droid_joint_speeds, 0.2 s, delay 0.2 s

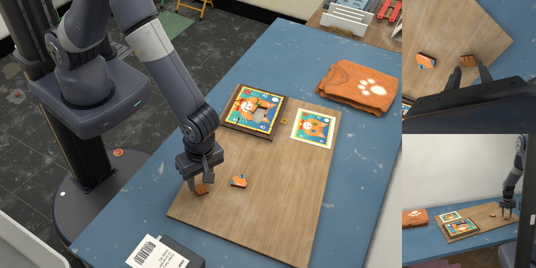R joints -1 47 91 0 42 19, 512 9 47, 1 0 -100, -31 -95 0, 40. Torso joints 536. Base. Camera 844 -360 798, -44 49 -75, 75 67 0

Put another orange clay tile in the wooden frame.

[0.00, 0.02, 0.00, 0.00, -0.02, 0.00, 0.63, 0.000, 0.000, 0.000, 0.00]
